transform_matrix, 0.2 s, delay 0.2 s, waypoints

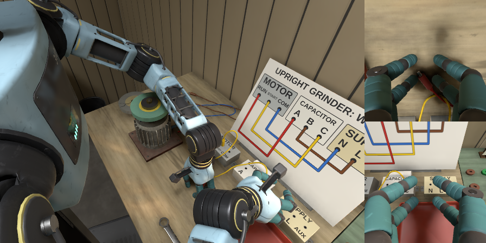R 482 -181 971, 76 20 -62, 25 -97 0, 21, tips 19 -19 131, 19 19 131, -19 19 131, -19 -19 131. L 358 -31 816, -5 -1 -100, -21 98 0, 22, tips 18 19 131, 19 -19 131, -19 -19 131, -19 19 131. Base. Camera 216 -342 1453, 22 66 -72, 95 -33 -2
right matrix: 0.597 0.255 0.761 0.482 0.153 -0.967 0.204 -0.181 0.788 -0.005 -0.616 0.971; gripper: 0.021; thumb: 0.019 -0.019 0.131; index: 0.019 0.019 0.131; middle: -0.019 0.019 0.131; ring: -0.019 -0.019 0.131
left matrix: -0.975 -0.214 -0.050 0.358 -0.214 0.977 -0.008 -0.031 0.051 0.003 -0.999 0.816; gripper: 0.022; thumb: 0.018 0.019 0.131; index: 0.019 -0.019 0.131; middle: -0.019 -0.019 0.131; ring: -0.019 0.019 0.131
base: 0.000 0.000 0.000

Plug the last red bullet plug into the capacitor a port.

right matrix: 0.586 0.248 0.771 0.482 0.149 -0.969 0.198 -0.180 0.796 -0.001 -0.605 0.971; gripper: 0.022; middle: -0.019 0.020 0.131
left matrix: -0.973 -0.226 -0.046 0.365 -0.226 0.974 -0.013 -0.028 0.048 -0.002 -0.999 0.841; index: 0.019 -0.020 0.131; middle: -0.019 -0.020 0.131; ring: -0.019 0.019 0.132
